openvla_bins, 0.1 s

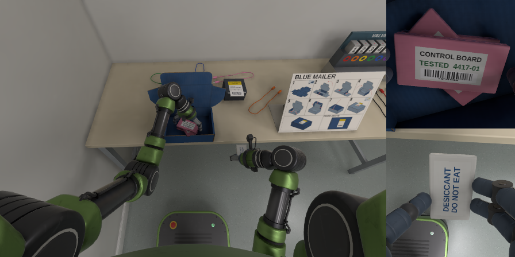R 209 111 719, 0 5 100, 99 -17 1, 40, tips 0 -28 145, 12 30 147, -12 27 146. L -26 -19 875, 2 47 88, 93 33 -19, 119, tips 0 69 146, 12 -68 146, -12 -68 147. Base. Head 0 58. Camera 1576, 0 -53 -85

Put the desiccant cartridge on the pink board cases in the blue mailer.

121 122 130 122 125 125 51 128 128 128 128 128 128 128 128 128 128 124 123 128 128 128 242 128 128 128 128 128 128 128 128 128 128 128 128 128 128
